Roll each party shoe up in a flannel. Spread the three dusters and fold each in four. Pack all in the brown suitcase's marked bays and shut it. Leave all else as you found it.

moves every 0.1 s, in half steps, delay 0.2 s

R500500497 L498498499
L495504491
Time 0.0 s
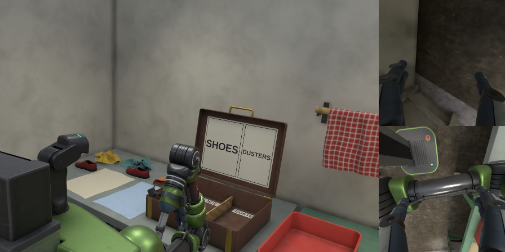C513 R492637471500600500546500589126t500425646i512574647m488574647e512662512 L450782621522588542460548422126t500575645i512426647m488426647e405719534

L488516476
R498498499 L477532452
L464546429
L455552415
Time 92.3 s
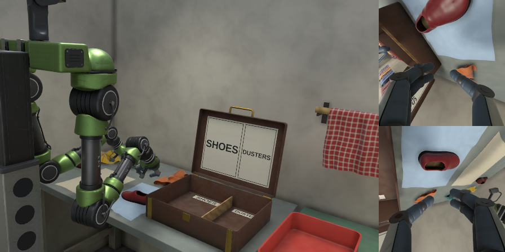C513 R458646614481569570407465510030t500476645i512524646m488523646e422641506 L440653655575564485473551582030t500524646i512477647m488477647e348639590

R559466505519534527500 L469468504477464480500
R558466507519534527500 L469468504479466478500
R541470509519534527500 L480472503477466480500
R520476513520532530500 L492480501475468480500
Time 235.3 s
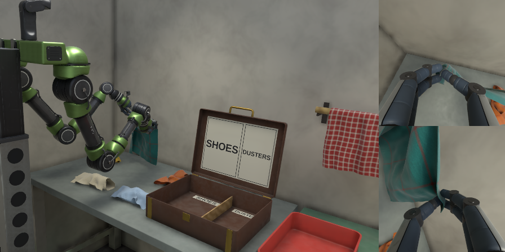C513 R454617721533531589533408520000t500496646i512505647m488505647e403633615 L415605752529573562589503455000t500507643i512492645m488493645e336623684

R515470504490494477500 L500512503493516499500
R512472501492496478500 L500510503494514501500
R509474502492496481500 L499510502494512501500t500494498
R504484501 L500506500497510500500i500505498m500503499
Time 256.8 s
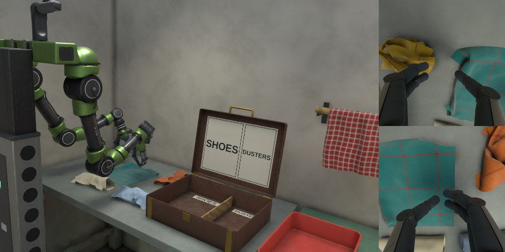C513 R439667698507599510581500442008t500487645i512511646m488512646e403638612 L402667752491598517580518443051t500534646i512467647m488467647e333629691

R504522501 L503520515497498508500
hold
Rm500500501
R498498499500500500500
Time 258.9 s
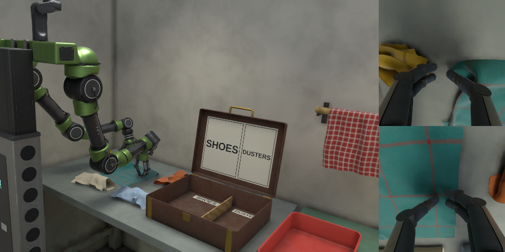C513 R440683698500600500581500442010t500486645i512513647m488513647e406637617 L406681756474595519577532445018t500517644i512483646m488482646e343622697

hold
hold
hold
hold
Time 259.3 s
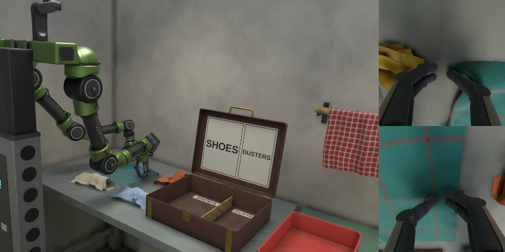C513 R440685698500600500581500442010t500486645i512513647m488513647e406637616 L407684755472594520576535445019t500518645i512482647m488482647e344622696

R498500499
L496500499t500501500
R498502499 L496502499
R498502499 L496504499
R498504499
L497504500t500502501
hold
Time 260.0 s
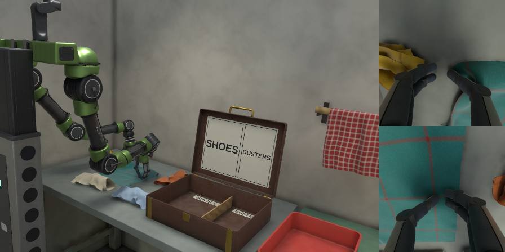C513 R440685698500600500581500442010t500486645i512513647m488513647e406637616 L406684755472594520576534445019t500518645i512482647m488482647e344622696

R498502499
hold
Ri500501500 Lt500503502
Lt500504502
hold
Rt500499500
Lt500505502
Rm500501500 L497504500
L498502506t500505501
Rt500500501 L497502513
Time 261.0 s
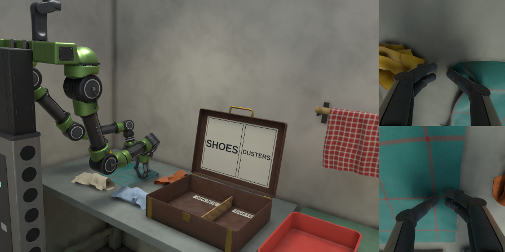C513 R440685698500600500581500442010t500486645i512513646m488513647e406637616 L406684755472594520576534445019t500518645i512482647m488482647e344622697

L498502516t500506501
L497502518t500505501
L498500516
L497500518
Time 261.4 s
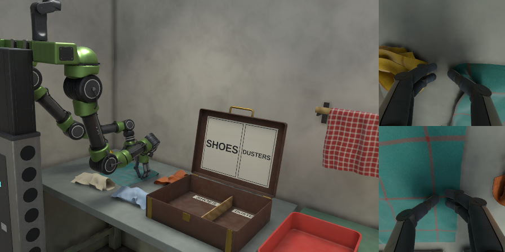C513 R440685698500600500581500442010t500486646i512513646m488513646e406637616 L406683757472594520576534445021t500520646i512482647m488482647e344621698

R498500499t500499500 L498500519t500503501
L498500519t500502501
R498502499t500498500 L498500519t500501501
L497500518
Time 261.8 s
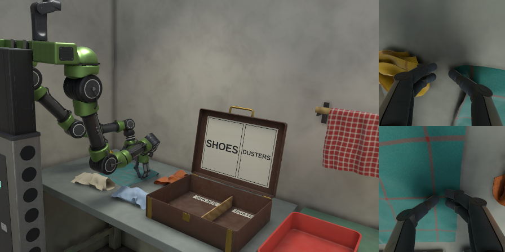C513 R440685698500600500581500442010t500486646i512513646m488513646e406637616 L406683761472594520576534445022t500521646i512482647m488482647e345619700

L497500518t500500501
L498500516
Rm500500501 Lt500499500
hold
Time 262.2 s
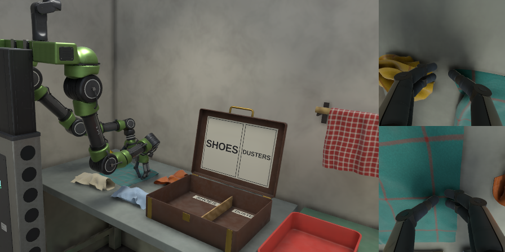C513 R440685698500600500581500442010t500486645i512513646m488513646e406637616 L406683764472594520576534445022t500521646i512482647m488482647e346617702

Lt500500499
hold
hold
L498482499
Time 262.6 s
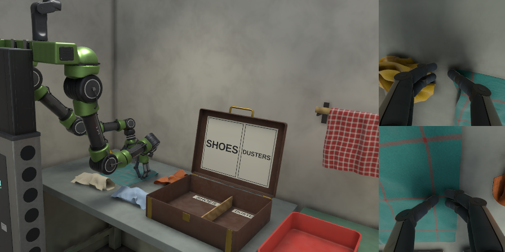C513 R440685698500600500581500442010t500485645i512513646m488513647e406637616 L406683765472594520576534445021t500520646i512482647m488482647e347616703

Rt500500501 L496466495t500499500
L489450479
L476446459
L465456440
Rm500500499 L457470429500500500500
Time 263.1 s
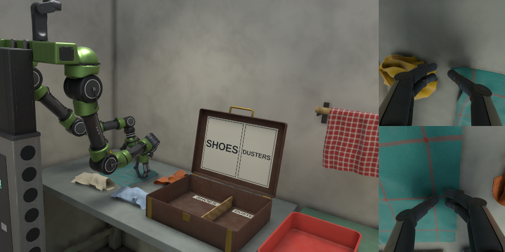C513 R440685698500600500581500442010t500486646i512513646m488513647e406637616 L406679764472594520576534445020t500520645i512482647m488482647e346617702

L452484422
Rt500499500 L448488420
L448490420
L450490418
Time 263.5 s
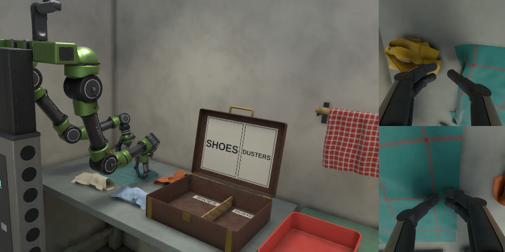C513 R440685698500600500581500442010t500486646i512513646m488513646e406637616 L399673753473594520576534445020t500519645i512482647m488482647e338626693

Rt500499500 L451490419
L451490419
L451490419
L450492418
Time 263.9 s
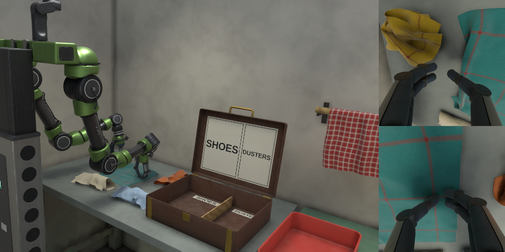C513 R440685698500600500581500442010t500486646i512513646m488513646e406637616 L391671739473594521576534445020t500519645i512482647m488482647e329633682

L450494421
L452500422
Rm500500501 L462510435
Ri500500501 L472518451
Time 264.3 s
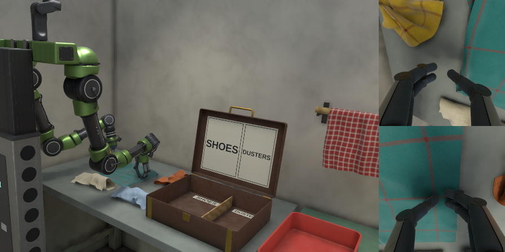C513 R440685698500600500581500442010t500486645i512513646m488513646e406637616 L382670725473594521576534445020t500519645i512482647m488482647e319638673

L486516472
hold
hold
Rm500501500 L498500499
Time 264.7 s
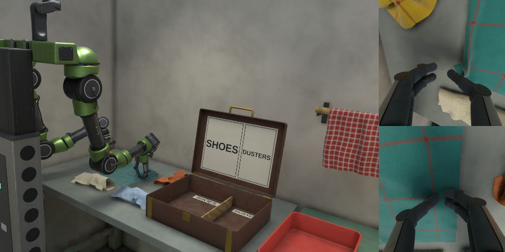C513 R440685698500600500581500442010t500486645i512513647m488512647e406637616 L377672716472594520576534445020t500519645i512482647m488482647e312640666

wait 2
Ri500501500 L498504499
L497510498
Rm500501500 L497520498
L495526496
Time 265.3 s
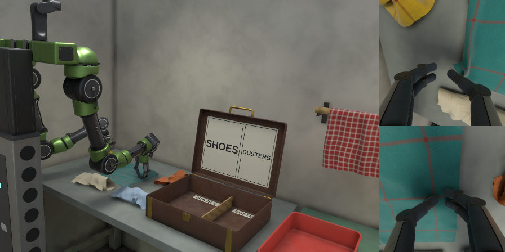C513 R440685698500600500581500442010t500486645i512513647m488513646e406637616 L377673715472594520576534445020t500519645i512482647m488482647e312640666

L496532495
L496532495
Rm500501501 L496532495
L496530495
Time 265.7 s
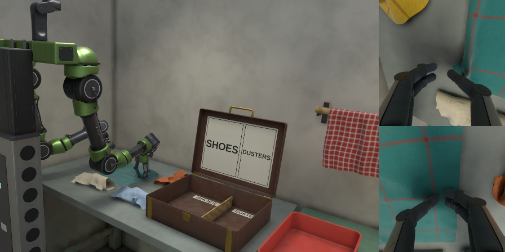C513 R440685698500600500581500442010t500486645i512513647m488513646e406637616 L376677715472594520576534445020t500519645i512482647m488482647e310640665

L496526495
L497520498500500497500
L497512498
hold
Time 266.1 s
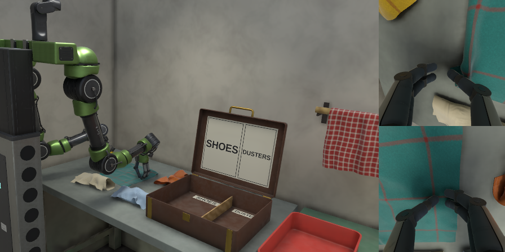C513 R440685698500600500581500442010t500486645i512513647m488513647e406637616 L376682714472594520576534445020t500519645i512482647m488482647e309640664

Rt500500501
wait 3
Rt500499500 Lt500501500
Rm500501500 L500502500
hold
R500500497
hold
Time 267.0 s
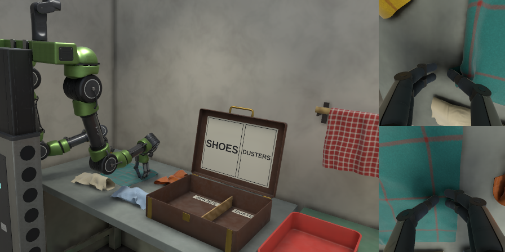C513 R440685698500600500581500442010t500486646i512513647m488513647e406637616 L376684714473594520576533445020t500519645i512482647m488482647e308640664

R498502499
L497502500
hold
Lt500502501
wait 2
L496502499
Rt500499500 L490500500
L484500501t500502501
L480500503
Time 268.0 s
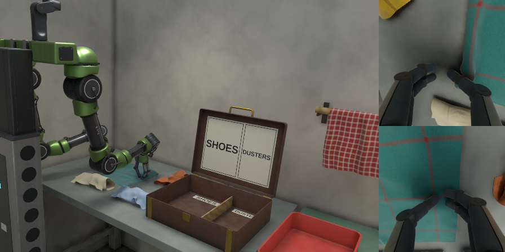C513 R440685698500600500581500442010t500486646i512513647m488513647e406637616 L376684714473594520577533445020t500519645i512482647m488482647e308640664

R498500499 L480500503
L480500503
L480498503
R498502499 L480498503
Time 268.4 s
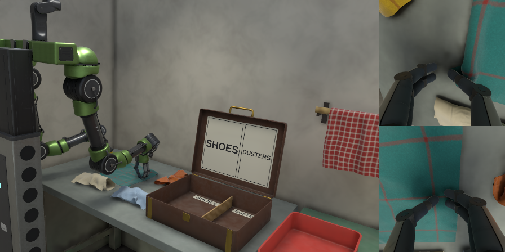C513 R440685698500600500581500442010t500486645i512513647m488513646e406637616 L373684715473594520577533445020t500520646i512482647m488482647e306641663

L484498501
Ri500499500 L490500500
Rm500500501
Lt500499500
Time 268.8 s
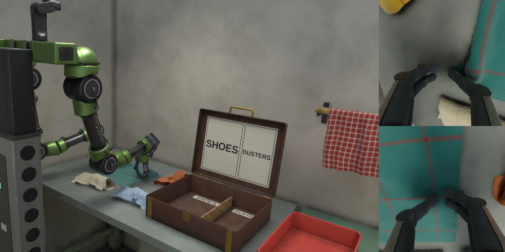C513 R440685698500600500581500442010t500486645i512513647m488513646e406637616 L370683715473594520577533445021t500520646i512482647m488482647e305641662

hold
Ri500501500
L497500498
L492500494
L487502490
R498500499 L485504491
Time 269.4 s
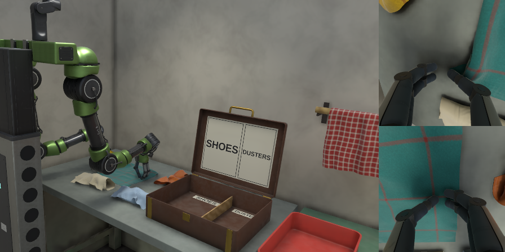C513 R440685698500600500581500442010t500486645i512513646m488513647e406637616 L370684715473594520576533445020t500519646i512482647m488482647e304641661

Rt500500501m500501500 L485504491t500500499
R498502499 L485504491
L486502489t500502500
L484500488
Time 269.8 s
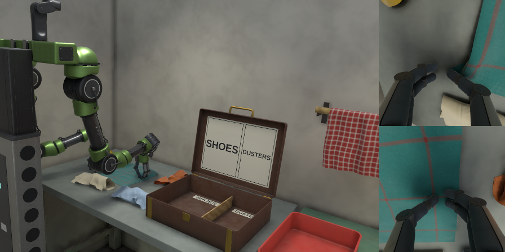C513 R440685698500600500581500442010t500486646i512513646m488513647e406637616 L368684714473594520577533445019t500518645i512482647m488482647e302641660

L489500489
Rt500499500 Lt500502501
Lt500502501
hold
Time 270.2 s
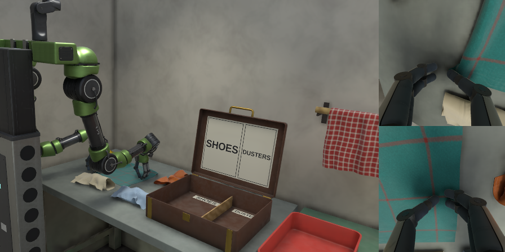C513 R440685698500600500581500442010t500486646i512513646m488513647e406637616 L365684712473594520577533445019t500518645i512482647m488482647e300641658

Rt500499500 Lt500503501
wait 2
R498502496 L495502496
R495502491 L493502492
R490502487 L490502487
R489502484 L488502486t500504502
R489502484 L488502486
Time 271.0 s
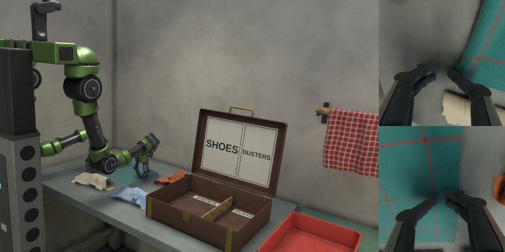C513 R440685698500600500581500442010t500486645i512513646m488513646e406637616 L365684711473594520577533445019t500518645i512482647m488482647e300641658

R489502484 L490502487
R488502486 L490504487
R488502486i500500501 L488504486
R488502486 L488504486t500504501
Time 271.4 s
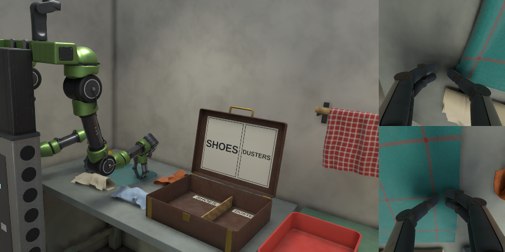C513 R438685695500600500581500442010t500486645i512513646m488513646e404638614 L364684709473594520577533445020t500519646i512482647m488482647e298641656

R489502484 L488502486
R491502488 L491502488
Rm500501501 L493502492
R496502495
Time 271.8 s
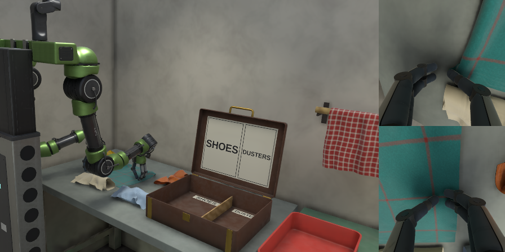C513 R437685693500600500581500441010t500486645i512512647m488513646e403638612 L362684707473594520577533445020t500519646i512482647m488482647e296641655

Ri500502501
Ri500502500
Rt500498500i500504500m500502500 Lt500505501i500498500m500499500
R498494499t500489500i500513500m500512500 L498492499t500511500i500493500m500493500
R498482499t500484500i500517500m500517500 L498478499500502503500t500513500i500493500
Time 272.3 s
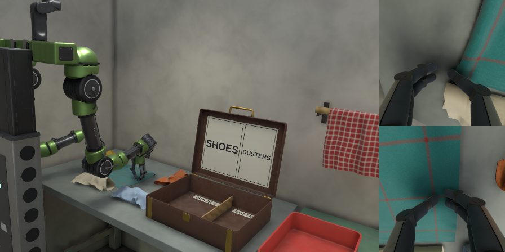C513 R436685692500600500581500441010t500486645i512512647m488513647e402639611 L362684707473594520577533445020t500519646i512482647m488482647e295641654

R498460499t500485500i500517500m500517500 L507454501501502498500t500512500
R498442499501502498500t500495500i500506500m500506500 L516434505502502494500t500503500
R496432499506502495500t500501500i500499500m500499500 L531426512505502486500t500496500
R493430499513500490500 L543428520506502479500
